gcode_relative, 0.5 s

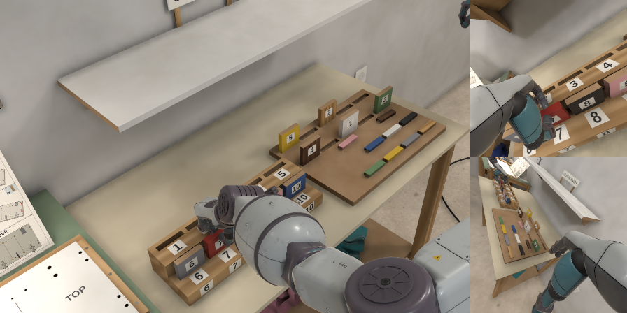R 507 -531 1080, 0 0 -100, 83 55 0, 119, tips 21 -14 152, 30 130 154, 6 130 155. L 741 497 845, 4 0 -100, -100 5 -4, 3, tips 24 -41 131, 28 -74 134, 8 -56 79. Base. Camera 98 1066 1824, 53 -55 -64, -75 -66 -7

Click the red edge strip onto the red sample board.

T2 G91 G1 X-0.3 Y-0.4 Z11.9 A0.0 B0.0 C0.0 S0.0
